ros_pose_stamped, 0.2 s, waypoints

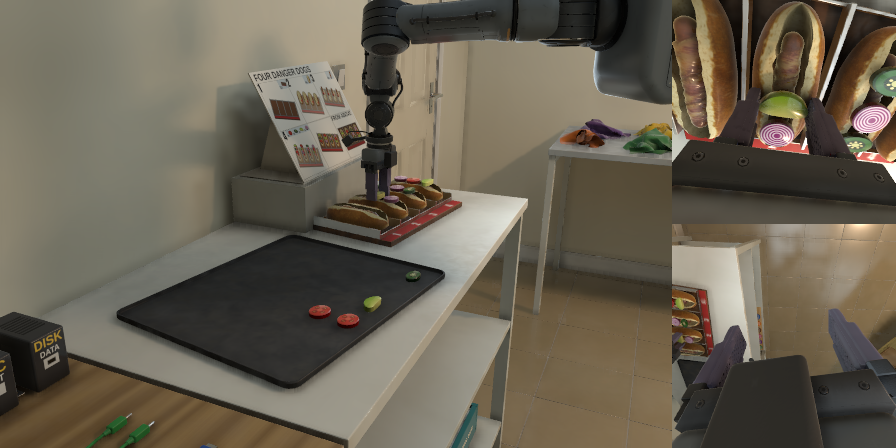R 392 -159 523, 0 0 -100, -50 -87 0, 94. L 462 457 78, 1 0 -100, 62 -78 0, 51. Base. Camera -1037 1004 529, 91 -26 -32, -28 -96 0
right_pose: {position: {x: 0.3915, y: -0.1585, z: 0.5234}, orientation: {x: 0.966, y: -0.259, z: 0.000, w: 0.000}}
right_gripper: {position: 0.0940}
left_pose: {position: {x: 0.4621, y: 0.4568, z: 0.0776}, orientation: {x: 0.944, y: 0.329, z: 0.004, w: 0.001}}
left_gripper: {position: 0.0507}
base: {forward: 0.0000, left: 0.0000, turn_left: 0.000}

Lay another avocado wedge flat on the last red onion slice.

right_pose: {position: {x: 0.3915, y: -0.1585, z: 0.5233}, orientation: {x: 0.966, y: -0.259, z: 0.000, w: 0.000}}
left_pose: {position: {x: 0.4617, y: 0.4570, z: 0.0774}, orientation: {x: 0.944, y: 0.329, z: 0.003, w: 0.001}}
left_gripper: {position: 0.0627}
base: {forward: 0.0000, left: 0.0001, turn_left: 0.000}
